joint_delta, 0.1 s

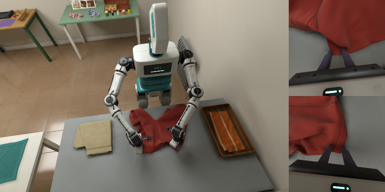R joints 74 26 -86 57 86 -75 -56, 592 -184 16, 1 14 -99, 100 -6 1, 42. L joints 76 3 -92 44 72 -78 -92, 614 85 17, 13 12 -98, -68 73 0, 41. Torso joints 384. Base. Camera 886 -160 1143, -58 4 -82, 12 99 -4

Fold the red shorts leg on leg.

R499499500497500501499492 L499498500496500501498494 B500500500
